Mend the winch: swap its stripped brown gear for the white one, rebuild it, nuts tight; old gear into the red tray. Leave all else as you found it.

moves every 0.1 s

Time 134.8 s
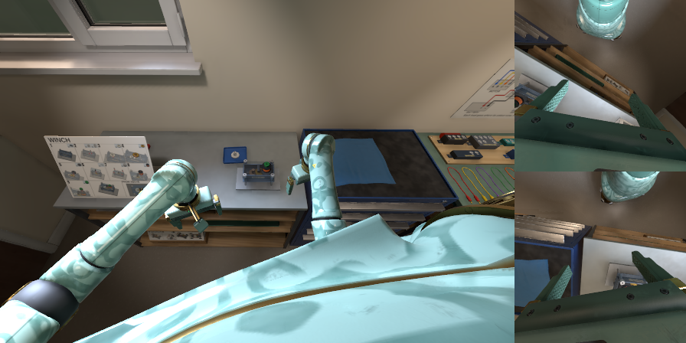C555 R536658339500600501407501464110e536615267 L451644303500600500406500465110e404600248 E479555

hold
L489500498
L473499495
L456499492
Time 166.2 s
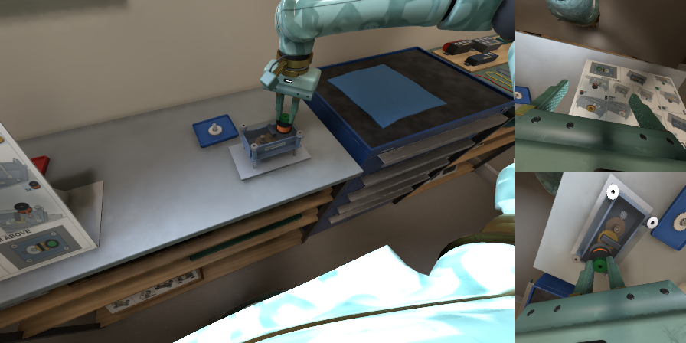C555 R511587348500600499405500530023e576518320 L387550271500600499406500465110e362517206 E479555

R500500499500440500500
R500500499500440500492
R500500499500440501500
R500500499500440500500
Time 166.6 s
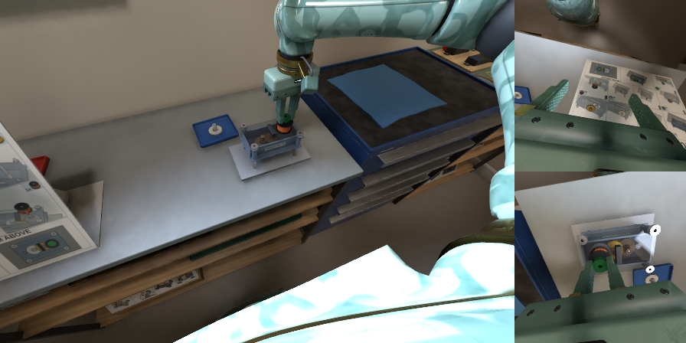C555 R511586348500600500411500454023e578525321 L387550271500600499406500465110e362517206 E479555

R500500499500440500500
R500500499500440501500
R500500499500439501500
R500500499500440500500
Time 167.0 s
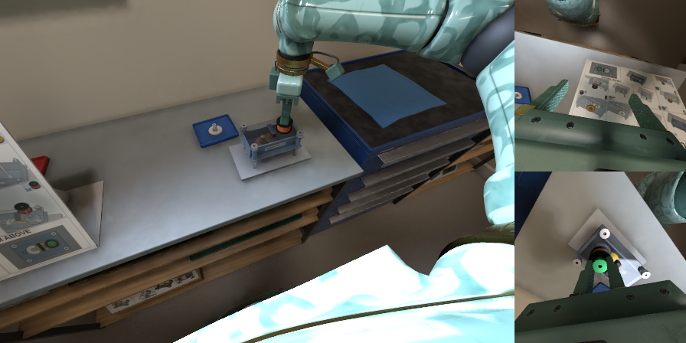C555 R511586348500600500491500400023e578531322 L387550271500600499406500465110e362517206 E479555

R500500499500440501500
R500500499500440501500
R500500499500440500500
R500500499500440500500
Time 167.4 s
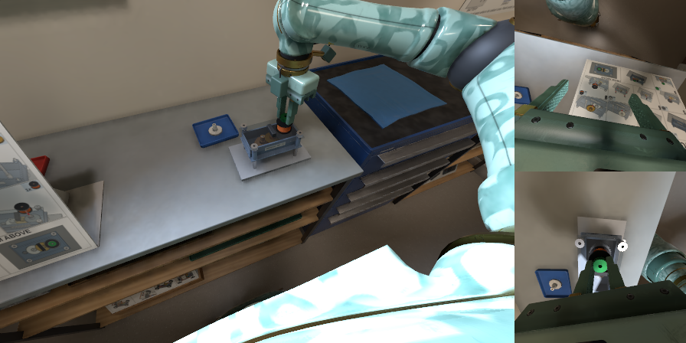C555 R511586348500600500572500430023e578537323 L387550271500600499406500465110e362517206 E479555

R500500499500440500500
R500499500500440500500
R500499500500440501500
R500499499500440501500
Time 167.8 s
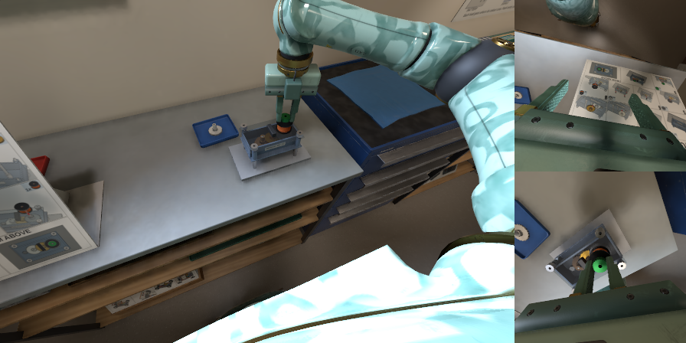C555 R511586348500600500599500512023e578543323 L387550271500600499406500465110e362517206 E479555

R500499499500440500500
R500499499500440500500
R500499499500440501500
R500499499500439500500
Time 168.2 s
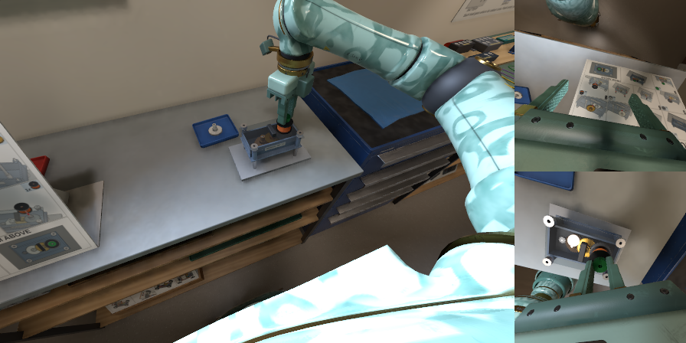C555 R511586348500600500553500585023e576549323 L387550271500600499406500465110e362517206 E479555

R500499499500440500500
R500499499500444501500
R500499499500465500500
R500499499500487500500
